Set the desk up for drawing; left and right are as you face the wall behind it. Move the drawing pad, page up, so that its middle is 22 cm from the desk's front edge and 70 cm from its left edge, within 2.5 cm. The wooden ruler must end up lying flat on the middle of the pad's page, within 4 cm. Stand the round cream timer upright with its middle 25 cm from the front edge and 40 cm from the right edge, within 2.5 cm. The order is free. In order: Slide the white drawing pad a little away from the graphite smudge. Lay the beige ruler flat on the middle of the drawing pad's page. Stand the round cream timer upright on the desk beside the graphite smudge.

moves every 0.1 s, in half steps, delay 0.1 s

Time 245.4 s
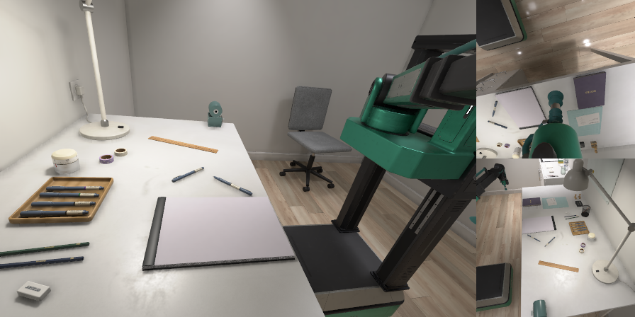C527 R583534300500600500519500402040e593490323

hold
R488508510
R465520523
R443534539
R429544548
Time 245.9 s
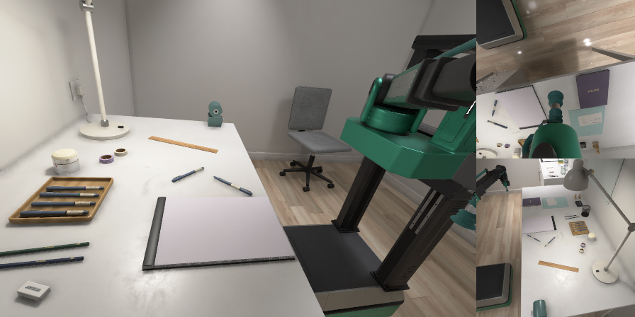C527 R578537303500600500519500402040e591492324

R423548554
R421548554
R419550556
R419548556
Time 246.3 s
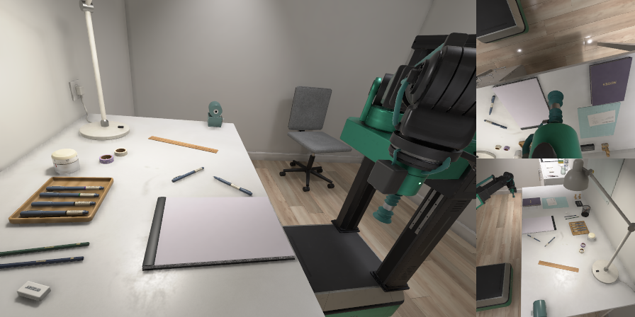C527 R562547314500600500519500402040e577500334

R421548554
R419550556
R419550556
R419548556
